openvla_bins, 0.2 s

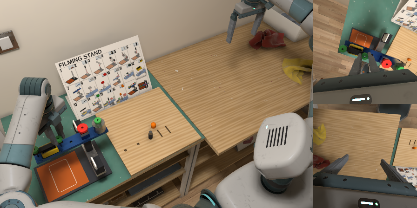R 385 -308 1283, -2 65 76, -90 33 -30, 128. L -352 123 1015, -2 64 77, 49 -66 56, 24. Camera 1123, 2 -64 -76

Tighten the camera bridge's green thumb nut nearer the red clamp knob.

128 128 128 128 128 128 255 128 128 128 129 128 129 70
